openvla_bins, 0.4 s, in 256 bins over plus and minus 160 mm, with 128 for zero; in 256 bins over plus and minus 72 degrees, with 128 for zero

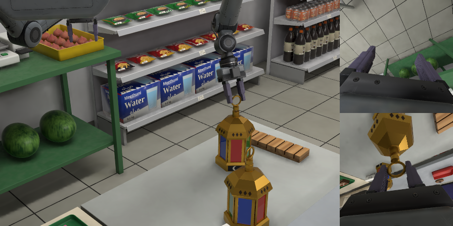R 247 -52 1768, 20 98 3, 93 -20 31, 42. L -365 -316 2006, 3 90 43, -100 5 -5, 94. Base. Camera 998, -3 -90 -43

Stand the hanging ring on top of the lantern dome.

128 129 129 128 128 128 91 128 128 128 128 128 128 255 128 128 128
